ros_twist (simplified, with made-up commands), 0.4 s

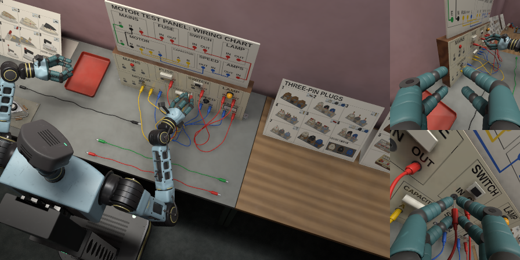R 567 -279 184, 97 -19 -13, -4 -68 73, 3, tips 18 -10 131, 19 9 131, -19 11 132, -19 -12 132. L 499 206 271, 55 -78 -29, -82 -57 0, 22, tips 19 19 131, 19 -19 131, -19 -19 131, -19 19 131. Base. Camera -169 -526 1682, 38 10 -92, 32 -95 2

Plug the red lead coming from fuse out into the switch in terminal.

right_twist: {linear: {x: 0.043, y: 0.002, z: 0.003}, angular: {x: -0.01, y: 0.03, z: 0.00}}
right_gripper: {position: 0.003}
right_thumb: {thumb_x: 0.000, thumb_y: 0.000, thumb_z: 0.000}
right_index: {index_x: 0.000, index_y: 0.000, index_z: 0.000}
right_middle: {middle_x: 0.000, middle_y: -0.003, middle_z: -0.001}
right_ring: {ring_x: 0.000, ring_y: 0.003, ring_z: -0.003}
left_twist: {linear: {x: 0.000, y: 0.000, z: 0.000}, angular: {x: 0.00, y: 0.00, z: 0.00}}
left_gripper: {position: 0.022}
left_thumb: {thumb_x: 0.000, thumb_y: 0.000, thumb_z: 0.000}
left_index: {index_x: 0.000, index_y: 0.000, index_z: 0.000}
left_middle: {middle_x: 0.000, middle_y: 0.000, middle_z: 0.000}
left_ring: {ring_x: 0.000, ring_y: 0.000, ring_z: 0.000}
cmd_vel: {linear: {x: 0.000, y: 0.000}, angular: {z: 0.000}}
